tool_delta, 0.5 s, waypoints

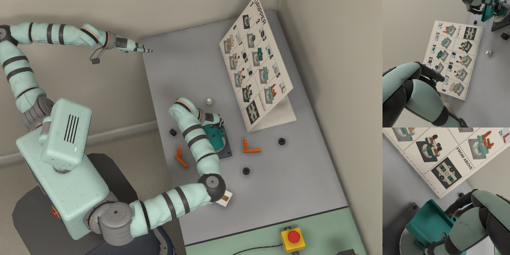R -47 1747 854, 1 100 -9, 98 1 21, 36, tips 13 4 105, 13 68 105, 5 38 53. L -310 1615 1116, 32 89 34, -94 26 22, 61, tips 13 11 103, 13 -89 104, 5 -37 63. Base. Camera 1838, -6 89 44, 100 7 0

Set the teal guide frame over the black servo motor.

R501500512500504500484t501512500i501489499m500500500 L500500500500500500499t500500500i500500500m500500500 B500500500
